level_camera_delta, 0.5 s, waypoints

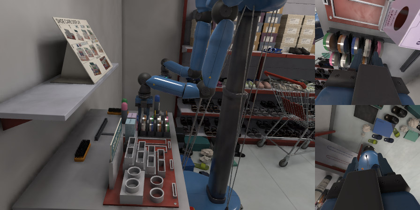R 78 494 1722, -1 100 0, 78 1 62, 59. L -53 487 1106, 0 100 6, -100 0 1, 34. Base. Camera 1421, 2 35 94, 100 -5 0

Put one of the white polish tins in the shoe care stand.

R500501501500500500500 L498511510503498500500
